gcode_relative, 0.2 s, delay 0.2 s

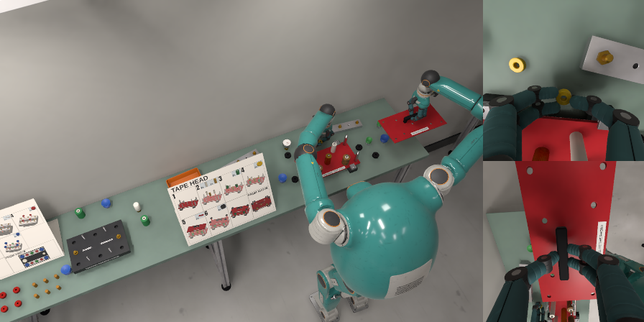R 416 -432 1063, 0 0 -100, -100 0 0, 9, tips 0 -14 145, 12 12 146, -12 12 145. L 554 -53 885, 0 1 -100, 6 -100 -1, 13, tips 0 17 129, 12 -15 131, -12 -11 130. Base. Camera -489 721 2639, 52 -18 -83, -38 -93 -4

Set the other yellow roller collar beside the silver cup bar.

T1 G91 G1 X0.0 Y0.0 Z0.0 A0.0 B0.0 C0.0 S0.0
T2 G91 G1 X0.2 Y0.0 Z-3.8 A0.0 B0.0 C0.0 S0.0
